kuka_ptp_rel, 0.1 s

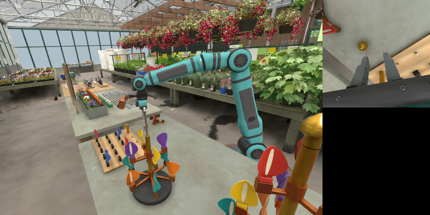R joints 58 12 93 -1 74 -13, 438 -604 124, -1 -1 -100, 71 71 -2, 29. Base. Camera 1072 18 509, -75 -56 -35, -58 81 -5

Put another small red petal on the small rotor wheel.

PTP_REL {A1 -1.48, A2 0.91, A3 -1.22, A4 0.79, A5 0.26, A6 11.24}
